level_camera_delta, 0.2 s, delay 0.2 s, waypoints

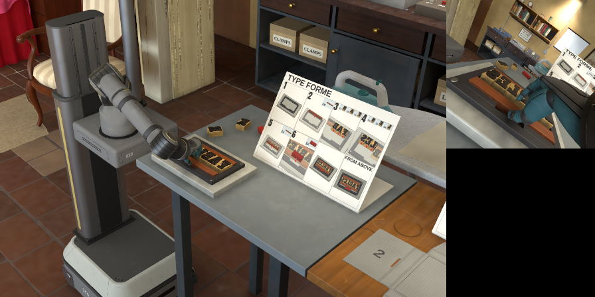R -95 993 1509, 5 93 36, 68 -30 67, 14, tips 13 21 105, 13 58 105, 5 37 55. Base. Camera 1044, 0 53 84, 100 0 0

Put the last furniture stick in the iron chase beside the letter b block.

R500498500509503482501t500500500i500500500m500500505 B500499500
